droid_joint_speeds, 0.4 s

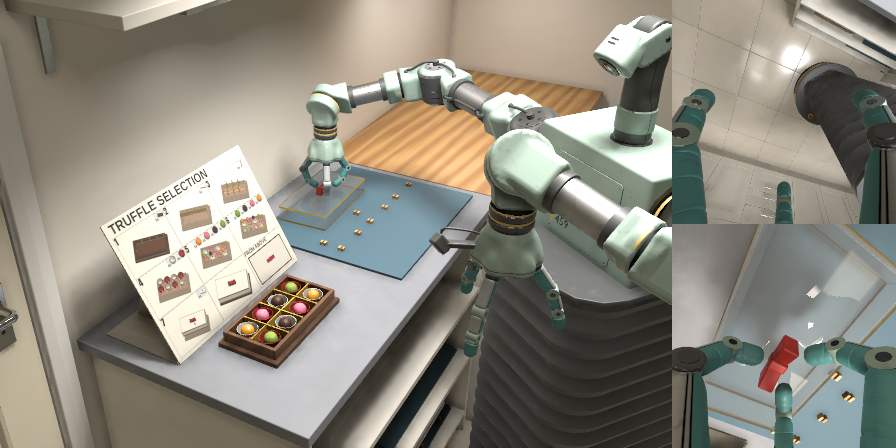R joints 65 93 -80 72 -111 91 0, 293 -716 906, 0 0 -100, -65 76 0, 43, tips 0 -30 132, 26 15 132, -25 14 132. L joints 114 43 -85 113 -111 128 -63, 409 192 1158, 0 0 -100, 0 -100 0, 142, tips 0 82 147, 71 -41 147, -71 -41 147. Torso joints 380. Base. Camera 946 860 1786, -34 -79 -50, -92 40 0

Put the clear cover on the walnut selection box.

[-0.01, 0.00, -0.01, 0.01, 0.01, -0.02, 0.01, 0.73, 0.000, 0.011, 0.000, -0.008, -0.006, -0.001, 0.008, -0.005, 0.000, 0.00, 0.00, 0.00, 0.00, 0.00, 0.00, 0.00, 0.00, 0.000, 0.000, 0.000, 0.000, 0.000, 0.000, 0.000, 0.000, 0.000, 0.000, 0.000, 0.000, 0.000]
